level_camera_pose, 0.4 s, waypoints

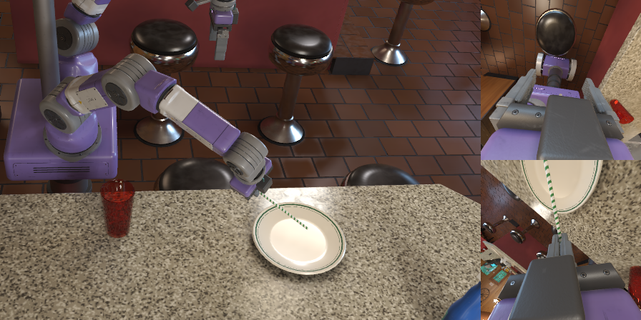R 166 953 1002, 23 85 47, -53 51 -67, 5. L 50 856 1467, 0 100 0, 17 0 -98, 94. Camera 1129, 9 65 75, 99 -14 0
R542738500523585547447551433005 L513714617500600500517500402094

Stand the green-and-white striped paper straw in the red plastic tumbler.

R527726501533572561425559470007
